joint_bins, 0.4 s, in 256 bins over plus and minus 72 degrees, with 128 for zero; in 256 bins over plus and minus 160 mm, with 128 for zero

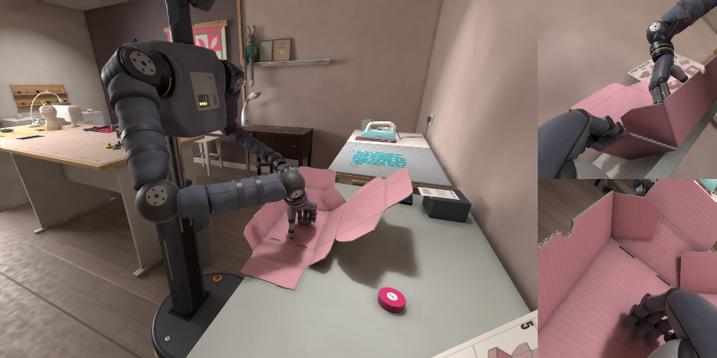R joints 30 26 -50 90 66 -66 -49, 451 -42 876, 0 0 -100, 5 100 0, 71, tips 16 2 124, 21 91 125, 4 85 124, -12 90 122, -28 92 108. L joints -34 35 -1 102 -41 40 61, 342 221 893, 50 -51 -70, -48 51 -71, 96, tips 15 12 123, 21 -105 124, 3 -107 125, -13 -107 121, -29 -105 102. Torso joints 834. Base. Camera 637 -700 1316, -37 85 -37, 92 39 -1

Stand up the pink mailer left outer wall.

128 128 128 128 128 128 128 186 128 128 128 128 128 128 128 128 128 128 128 128 128 128 128 121 133 133 129 130 129 128 255 128 128 128 128 128 128 128 128 128 128 128 128 128 128 128 128 128 128 128
